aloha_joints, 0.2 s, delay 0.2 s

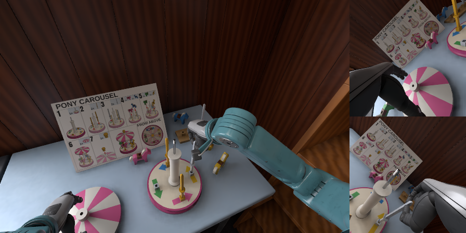R joints 24 38 -24 138 21 -98 44, 425 -219 211, 7 0 -100, 100 0 7, 0, tips 18 35 106, 19 54 108, 5 41 63. L joints -1 9 -19 136 -7 -92 19, 374 168 122, 0 0 -100, -100 0 0, 96, tips 15 12 123, 21 -106 124, 4 -106 125. Torso joints 334. Base. Head -22 41. Camera 137 -31 638, 70 -28 -66, -37 -93 0
[-0.015, 0.153, -0.323, 2.382, -0.116, -1.611, 0.333, 1.00, 0.015, 0.012, 0.123, 0.021, -0.106, 0.124, 0.004, -0.106, 0.125, 0.420, 0.671, -0.427, 2.416, 0.371, -1.719, 0.761, 0.00, 0.018, 0.035, 0.106, 0.019, 0.054, 0.108, 0.005, 0.041, 0.063, 0.334, 0.000, 0.000, 0.000, -0.382, 0.722]

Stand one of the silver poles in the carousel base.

[-0.015, 0.153, -0.323, 2.382, -0.116, -1.611, 0.333, 1.00, 0.015, 0.012, 0.123, 0.021, -0.106, 0.124, 0.004, -0.106, 0.125, 0.394, 0.667, -0.445, 2.406, 0.325, -1.699, 0.775, 0.00, 0.019, 0.040, 0.104, 0.020, 0.048, 0.105, 0.005, 0.041, 0.063, 0.334, 0.000, 0.000, 0.000, -0.381, 0.723]
